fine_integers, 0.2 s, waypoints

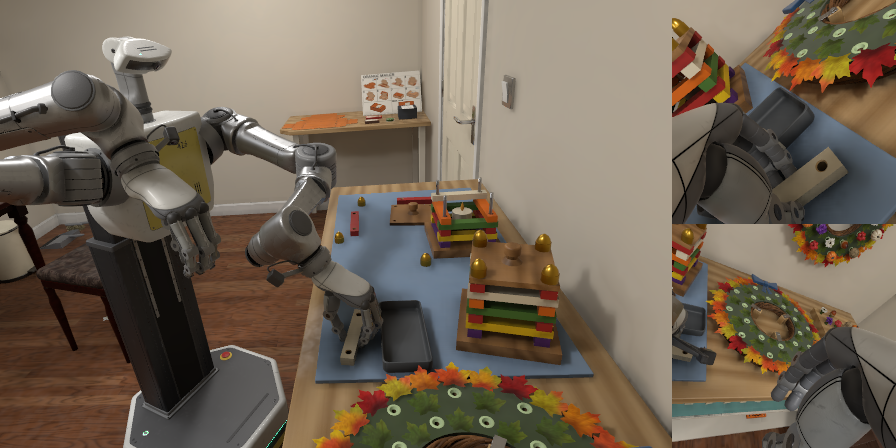R 544 -342 260, 0 0 -100, 98 -17 0, 30, tips 15 28 134, 25 73 135, 7 74 135, -11 74 132. L 703 -165 27, 0 0 -100, -98 -21 0, 19, tips 16 -33 134, 25 -69 135, 7 -68 135, -11 -67 132. Base. Camera 1020 -729 558, -46 78 -42, 88 47 -8
54421,-34227,25982,24052,20167,-6,2967,1481,2759,13381,2489,7331,13550,661,7362,13547,-1144,7430,13161,70279,-16490,2746,-24382,19794,24,1899,1575,-3342,13399,2520,-6886,13531,663,-6835,13495,-1097,-6707,13171,0,0,0

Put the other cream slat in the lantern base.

54420,-34225,25985,24047,20161,-25,2999,1467,2770,13380,2488,7322,13550,658,7366,13544,-1141,7434,13158,70285,-16524,2923,-24381,19795,26,402,1759,-5301,12764,2379,-5766,13202,633,-6344,13298,-1095,-6263,13017,-2,-12,-4
